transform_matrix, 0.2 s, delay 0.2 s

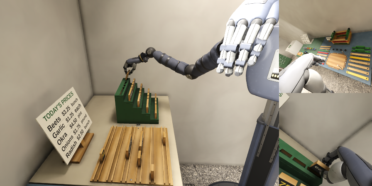R 132 -885 252, 15 -34 -93, 61 -71 35, 7, tips 16 35 125, 24 57 126, 7 57 125, -10 43 56, -22 42 51. L 505 -69 536, 0 0 -100, -100 0 0, 96, tips 15 12 123, 21 -106 124, 4 -106 125, -13 -107 122, -28 -104 102. Base. Camera 900 52 633, -62 -67 -41, -72 69 -3
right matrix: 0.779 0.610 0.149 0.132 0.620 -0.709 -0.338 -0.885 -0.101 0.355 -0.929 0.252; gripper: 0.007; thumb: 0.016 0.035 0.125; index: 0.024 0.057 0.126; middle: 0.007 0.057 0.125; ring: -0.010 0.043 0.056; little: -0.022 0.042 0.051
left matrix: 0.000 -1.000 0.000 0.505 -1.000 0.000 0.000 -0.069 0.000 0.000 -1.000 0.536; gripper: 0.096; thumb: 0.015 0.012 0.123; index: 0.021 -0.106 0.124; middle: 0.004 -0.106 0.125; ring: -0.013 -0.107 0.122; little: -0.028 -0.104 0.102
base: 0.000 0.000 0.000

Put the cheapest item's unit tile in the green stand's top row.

right matrix: 0.780 0.608 0.147 0.133 0.618 -0.713 -0.332 -0.880 -0.097 0.350 -0.932 0.239; gripper: 0.000; thumb: 0.018 0.049 0.120; index: 0.023 0.049 0.123; middle: 0.006 0.050 0.122
left matrix: 0.000 -1.000 0.000 0.505 -1.000 0.000 0.000 -0.068 0.000 0.000 -1.000 0.536
